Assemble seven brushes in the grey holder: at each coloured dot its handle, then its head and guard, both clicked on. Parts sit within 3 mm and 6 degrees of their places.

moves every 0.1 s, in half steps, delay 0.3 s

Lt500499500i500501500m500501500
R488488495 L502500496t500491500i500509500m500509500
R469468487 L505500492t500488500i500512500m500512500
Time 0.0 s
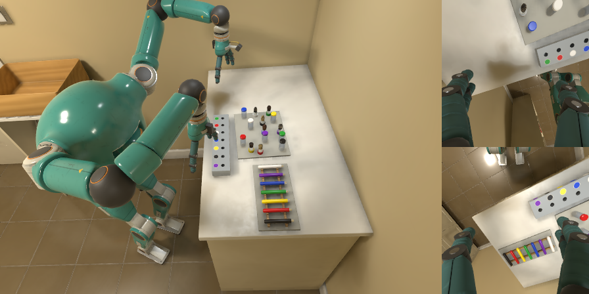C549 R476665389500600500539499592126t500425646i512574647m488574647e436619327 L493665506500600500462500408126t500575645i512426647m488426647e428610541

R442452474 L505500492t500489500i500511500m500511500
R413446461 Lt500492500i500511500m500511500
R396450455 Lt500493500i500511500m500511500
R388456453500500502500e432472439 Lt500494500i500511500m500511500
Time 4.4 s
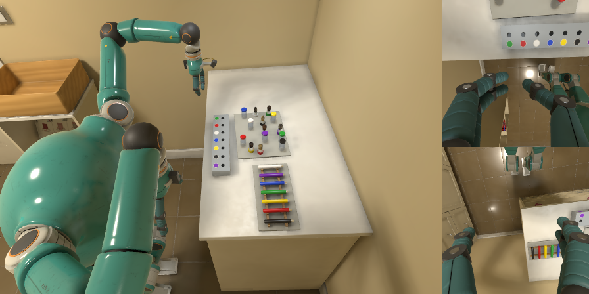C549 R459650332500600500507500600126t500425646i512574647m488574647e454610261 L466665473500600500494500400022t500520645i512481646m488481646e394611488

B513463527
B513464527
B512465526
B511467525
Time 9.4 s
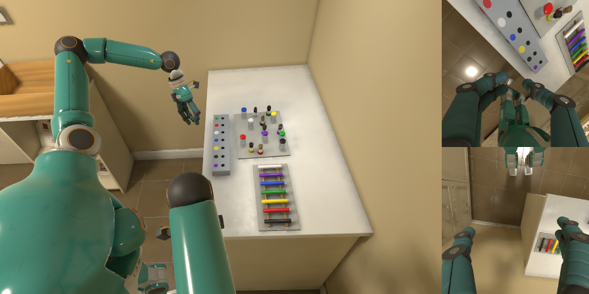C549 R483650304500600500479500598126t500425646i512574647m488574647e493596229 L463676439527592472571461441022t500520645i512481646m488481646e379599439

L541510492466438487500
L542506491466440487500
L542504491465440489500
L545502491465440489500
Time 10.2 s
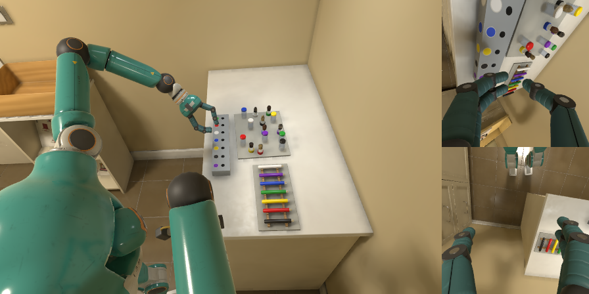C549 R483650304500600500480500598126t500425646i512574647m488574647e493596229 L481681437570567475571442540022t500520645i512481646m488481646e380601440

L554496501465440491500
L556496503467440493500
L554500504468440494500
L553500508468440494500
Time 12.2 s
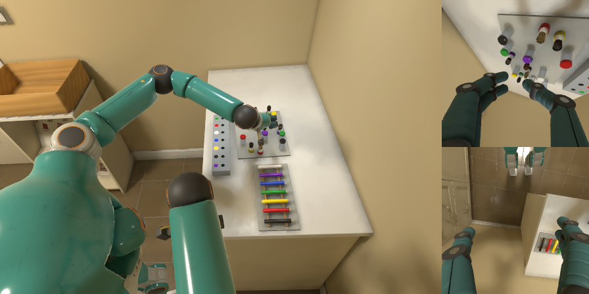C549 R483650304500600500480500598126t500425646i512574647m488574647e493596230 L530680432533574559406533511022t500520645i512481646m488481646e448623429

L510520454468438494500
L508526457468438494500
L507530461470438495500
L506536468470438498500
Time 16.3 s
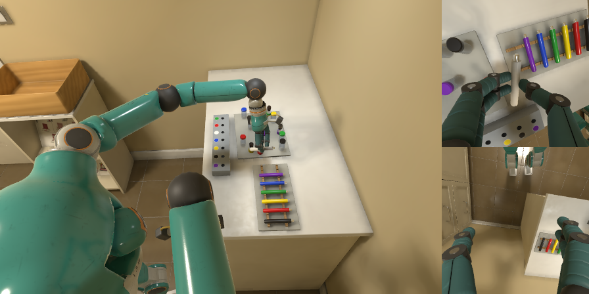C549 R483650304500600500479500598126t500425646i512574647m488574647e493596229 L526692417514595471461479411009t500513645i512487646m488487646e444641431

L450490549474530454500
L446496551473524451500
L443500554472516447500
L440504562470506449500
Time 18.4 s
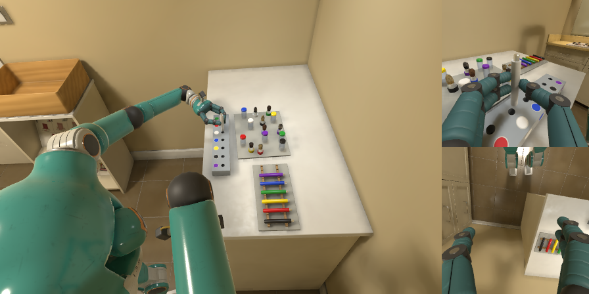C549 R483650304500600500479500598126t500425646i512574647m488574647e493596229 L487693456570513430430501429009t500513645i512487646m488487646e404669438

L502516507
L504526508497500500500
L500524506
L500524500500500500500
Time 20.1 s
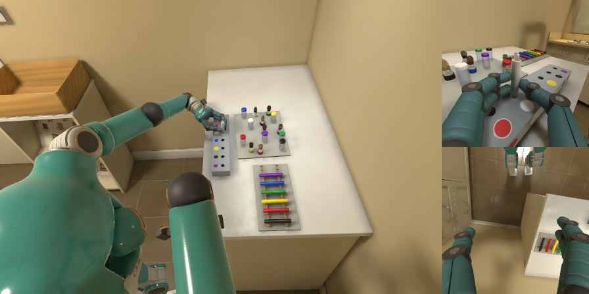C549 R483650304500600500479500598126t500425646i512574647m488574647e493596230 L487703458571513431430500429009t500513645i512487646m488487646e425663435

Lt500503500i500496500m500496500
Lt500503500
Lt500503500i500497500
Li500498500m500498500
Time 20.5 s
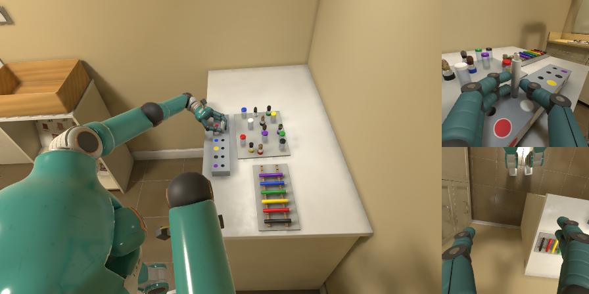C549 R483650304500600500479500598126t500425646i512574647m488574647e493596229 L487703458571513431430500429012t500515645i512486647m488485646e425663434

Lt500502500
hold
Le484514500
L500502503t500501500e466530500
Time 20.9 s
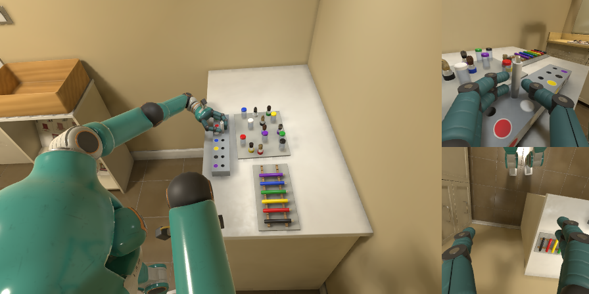C549 R483650304500600500479500598126t500425646i512574647m488574647e493596229 L487704458571513431430500429018t500518645i512482647m488482646e425663434

L500506503500496500500e449542499
L500506503500490500500
L499496502500484500500
L494490498500478500500
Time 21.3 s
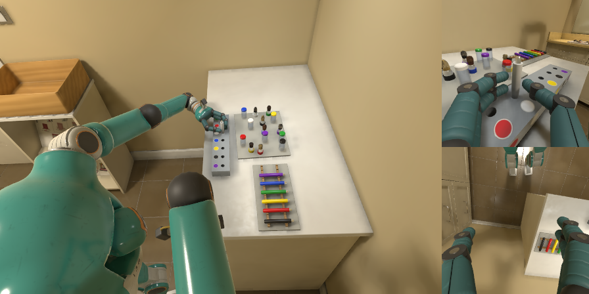C549 R483650304500600500479500598126t500425646i512574647m488574647e493596229 L487703458571513430430500429021t500520645i512481647m488481646e422666434

L496474499498476499500
L497452500498484499500
L501436498503496500500
L512424489508508506500
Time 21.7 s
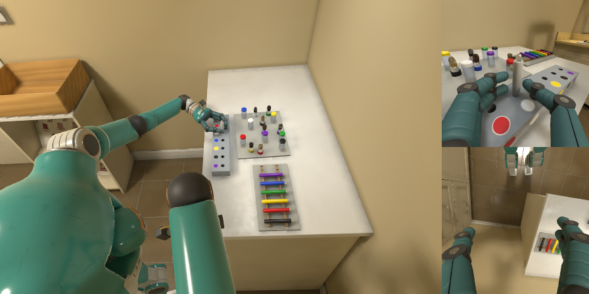C549 R483650304500600500479500598126t500425646i512574647m488574647e493596229 L487703458577514438438500422022t500520645i512481647m488481646e403677433

L524426475511516515500
L541456458521526525500
L555488442531534532500
L561504434538534535500
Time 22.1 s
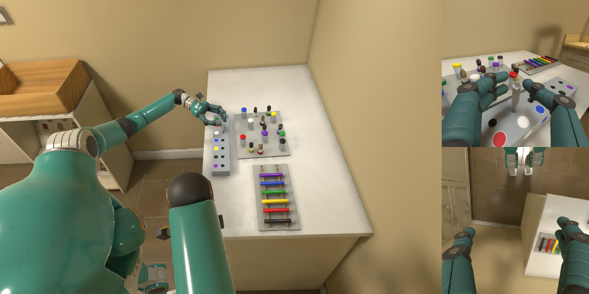C549 R483650304500600500480500598126t500425646i512574647m488574647e493596229 L488691457580516442441500419022t500520645i512481647m488481646e393677434

L562510430540528536500
L562512427543516536500
L565512424547506534500
L563514422547494534500
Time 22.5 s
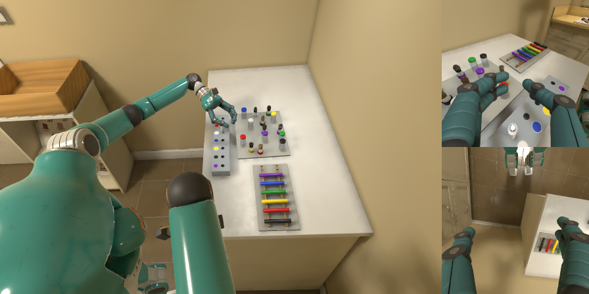C549 R483650304500600500480500598126t500425646i512574647m488574647e493596230 L498687445559545433425501434022t500520645i512481647m488481646e404666439

L562516424542482533500
L558516429537470534500
L555516432534460534500
L552516436530454536500
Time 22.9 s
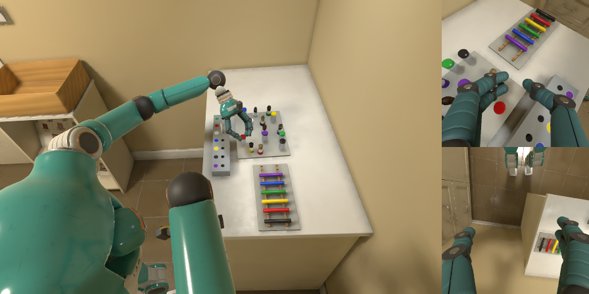C549 R483650304500600500479500598126t500425646i512574647m488574647e493596230 L511691429538578451421500438022t500520645i512481647m488481646e418658439

L548518441526452535500
L548518444521448534500e601480431
L544518448517446533500
L542518454511448533500
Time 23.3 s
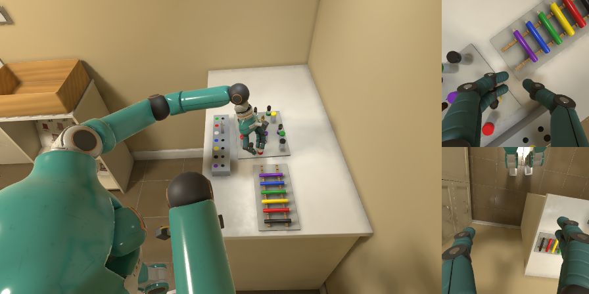C549 R483650304500600500479500598126t500425646i512574647m488574647e493596230 L523695415524595481441499419022t500520645i512481647m488481646e436654432

L538520456510450532500
L531518463506460526500
L521516476503470518500
L509510489501484508500
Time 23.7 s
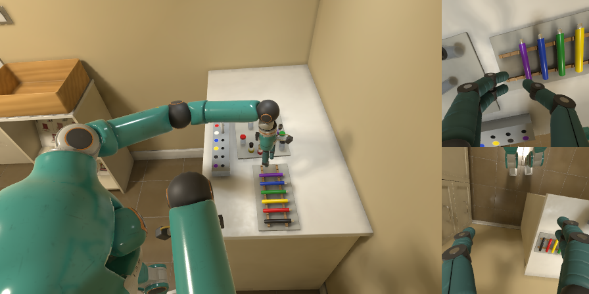C549 R483650304500600500479500598126t500425646i512574647m488574647e493596230 L531699406505600497471499404022t500520645i512481647m488481646e458650415

hold
hold
L500502500500500500500
hold
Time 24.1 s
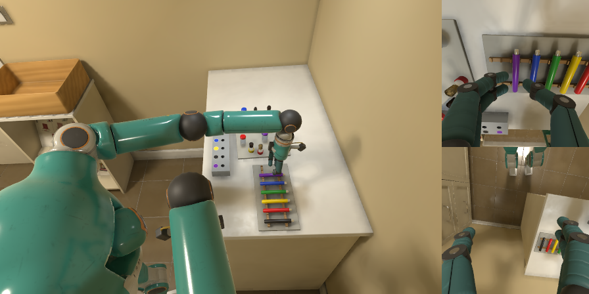C549 R483650303500600500479500598126t500425646i512574647m488574647e493596230 L536703399488599499499499400022t500520645i512481647m488481646e470645398

hold
L497516500501498498500
L494534500
L497542500
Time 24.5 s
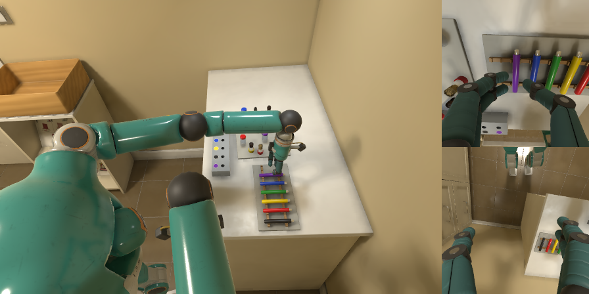C549 R483650304500600500479500598126t500425646i512574647m488574647e493596230 L537703399487599499499499400022t500520645i512481647m488481646e470645397

L500536500
L500524500
L500512500t500496500i500505500m500504500
L500504500
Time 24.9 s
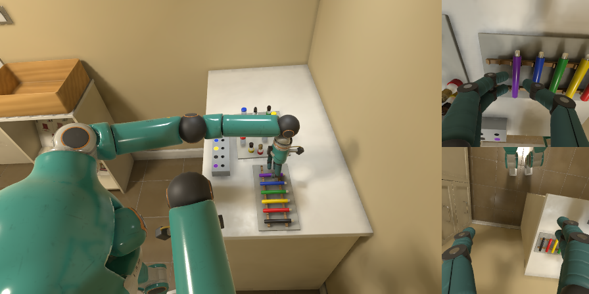C549 R483650304500600500479500598126t500425646i512574647m488574647e493596229 L536709399488599500500500400022t500520645i512481647m488481646e469648397

Lt500496500i500506500m500504500
Lt500496500i500506500m500505500
Lt500496500
Lt500498500i500501499m500504500
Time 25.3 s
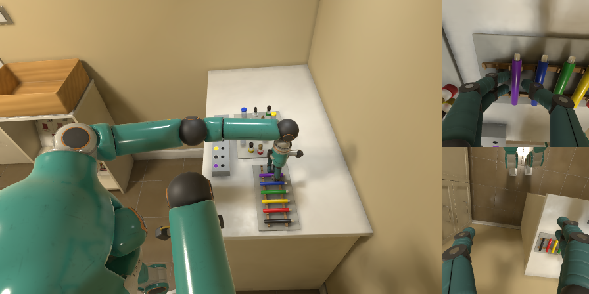C549 R483650304500600500479500598126t500425646i512574647m488574647e493596229 L536712399488599500500500400016t500517645i512484647m488484646e469649396

Lt500497498i500505498m500502499
Lt500492496i500508496m500504497
Lt500489495i500511496m500507497
L493490502498498490500
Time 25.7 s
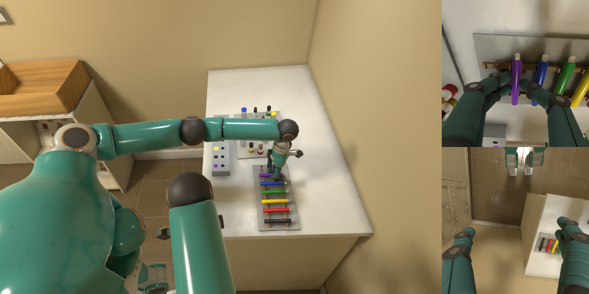C549 R483650304500600500479500598126t500425646i512574647m488574647e493596229 L536712399488599500500500400010t500515646i512487648m488488647e469649397

L488476505496498480500
L480470512494498474500
L474470512492500467500
L470472511491500461500t500490496e411524592
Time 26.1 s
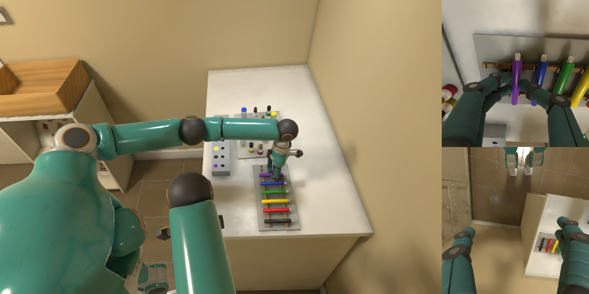C549 R483650303500600500479500598126t500425646i512574647m488574647e493596229 L536711399491600500501500400007t500513644i512488647m488489646e467651400

L467470511492502457500t500496499i500504499m500504499
L460468516492504448500t500508504i500494502m500495502
L467478511492504459500t500504502i500498501m500498501
L483488504497504482500t500505503i500495502m500496502
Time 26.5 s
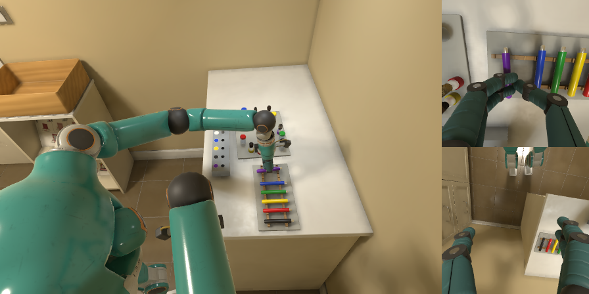C549 R483650304500600500479500598126t500425646i512574647m488574647e493596229 L531705402515599495501495400000t500505641i512496644m488494644e451657420

L501498498498502496500
hold
hold
hold
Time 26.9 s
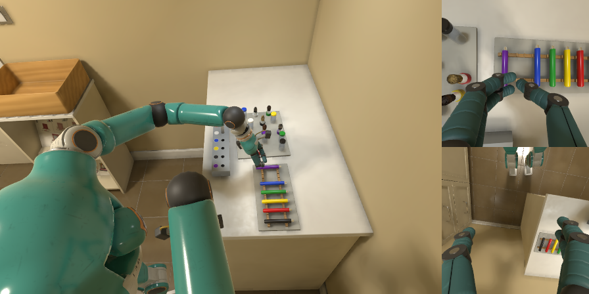C549 R483650304500600500479500598126t500425646i512574647m488574647e493596229 L525700404540591492497492400000t500510644i512493645m488492645e433660432

L508492506505506504500t500505500i500494500m500495500
L517488511511510512500t500509500i500490500m500491500
L525494514519498524500
L531506513522484532500
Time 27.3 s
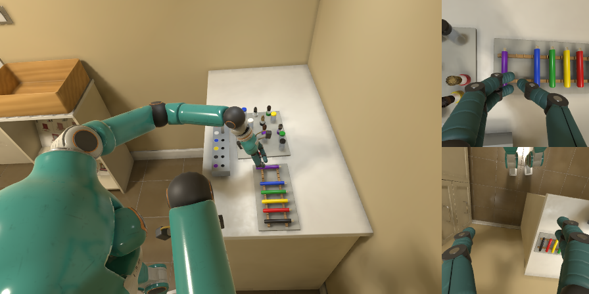C549 R483650304500600500480500598126t500425646i512574647m488574647e493596229 L526700404541591491496492400003t500511645i512491646m488490646e433660432

L532510512516482540500
L528510510506488542500
L520512507496498533500
L512514505490506521500
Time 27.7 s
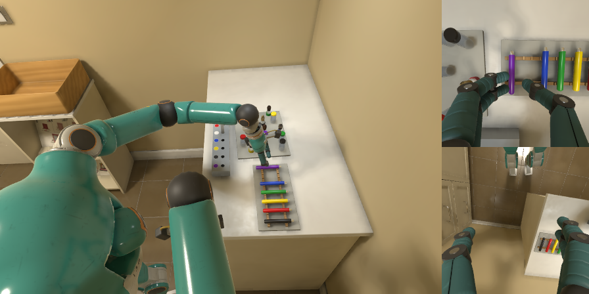C549 R483650304500600500479500598126t500425646i512574647m488574647e493596230 L530700407526597502499502400020t500520645i512482646m488482646e445655426

L505512504494506510500
hold
hold
hold
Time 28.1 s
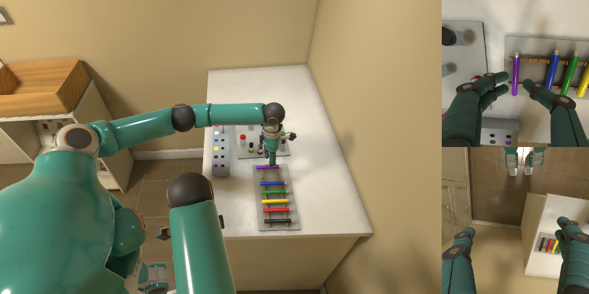C549 R483650303500600500479500598126t500425646i512574647m488574647e493596230 L534702408503600502502502400022t500520645i512481646m488482646e460650413

L499518502500498506500
L499536502501498511500
L500542500501498508500
L501538498
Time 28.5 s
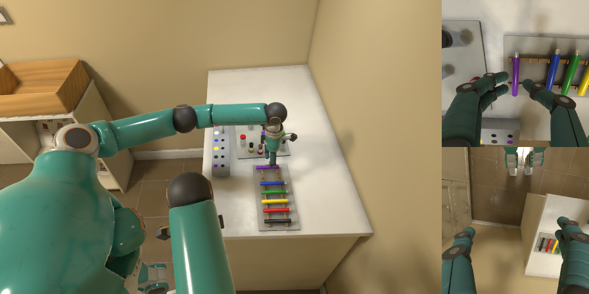C549 R483650304500600500479500598126t500425646i512574647m488574647e493596230 L534703409500600500500500400022t500520645i512481646m488482646e460649411

L500526500
L500514500t500497500i500504500m500503500
L502504501500500500500t500496500m500504500
L500502500t500496500i500504500
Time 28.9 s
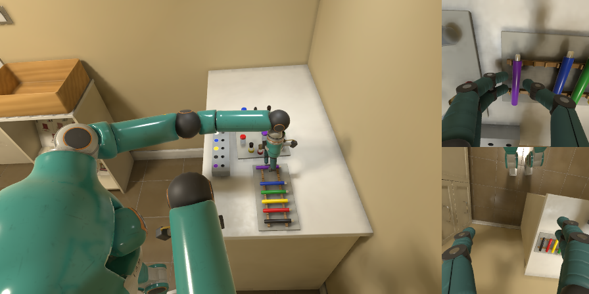C549 R483650303500600500480500598126t500425646i512574647m488574647e493596229 L534711409495600500501500400022t500520645i512481646m488482646e463651407

Lt500496500i500505500m500504500
Lt500496500m500504500
Lt500496500i500505500m500504500
Lt500499500i500501500m500501500
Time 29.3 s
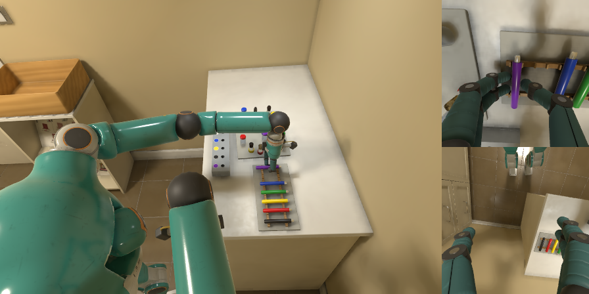C549 R483650304500600500479500598126t500425646i512574647m488574647e493596229 L534713409494600500501500400014t500516645i512485646m488485646e463652406

Lt500494497i500504498m500503498
Lt500490495i500507496m500507497
Lt500489495i500509496m500508497
L498496499m500508497
L494482492499496489500
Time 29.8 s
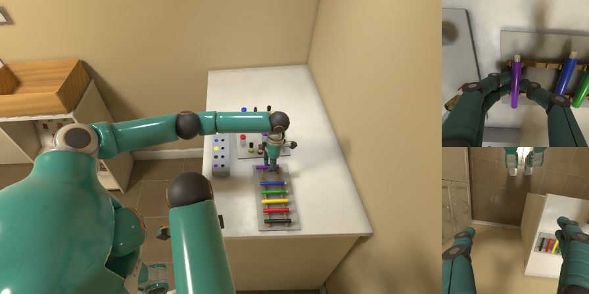C549 R483650304500600500479500598126t500425646i512574647m488574647e493596229 L534712409495600500501500400011t500515646i512487647m488487646e463652406

L486466486497490476500m500508497
L476462482494486466500
L473462480493484462500e421524575
L471464475492486459500e417522566
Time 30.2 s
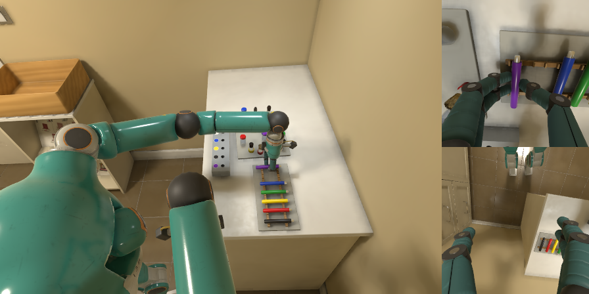C549 R483650303500600500479500598126t500425646i512574647m488574647e493596229 L534711408498600500502500400009t500513645i512487646m488487646e461653409

L468462476492488451500
L463464476493492444500
L456466481494498440500
L455470485493502437500
